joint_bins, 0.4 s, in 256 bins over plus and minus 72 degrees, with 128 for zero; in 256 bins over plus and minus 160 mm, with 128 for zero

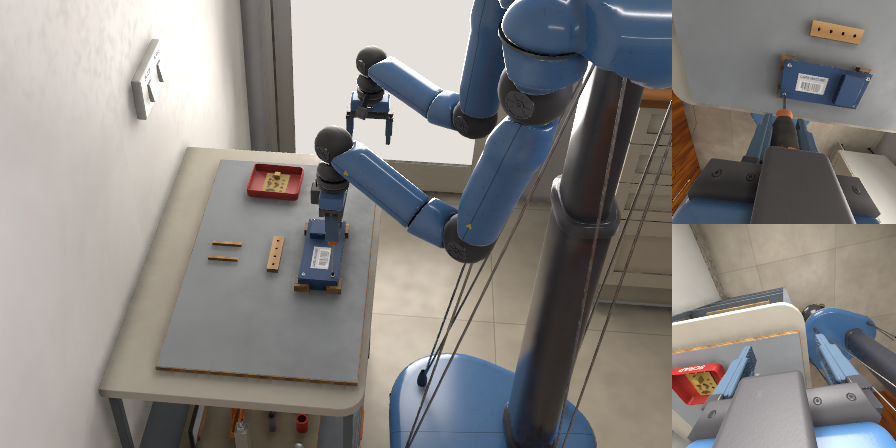R joints 46 -4 100 0 -96 49, 311 -453 102, 0 0 -100, -100 8 0, 86. L joints -35 6 105 0 -111 28, 395 -4 191, 0 0 -100, -12 -99 0, 33. Torso joints 829. Base. Camera 377 1392 1468, 1 -74 -67, -100 -1 0

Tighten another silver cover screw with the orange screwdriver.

128 128 128 128 128 128 234 129 128 128 128 128 39 0 128 128 128 128
